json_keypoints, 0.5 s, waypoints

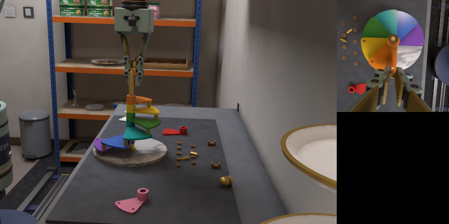R 690 -134 1036, 0 0 -100, -99 11 0, 12. Base. Camera 853 -1413 1293, -3 96 -28, 100 4 3
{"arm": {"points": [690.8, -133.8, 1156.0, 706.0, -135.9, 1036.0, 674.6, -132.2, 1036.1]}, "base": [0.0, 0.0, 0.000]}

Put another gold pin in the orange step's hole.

{"arm": {"points": [690.4, -133.7, 1132.8, 700.2, -135.2, 1012.8, 680.4, -132.9, 1012.8]}, "base": [0.0, -0.1, 0.000]}
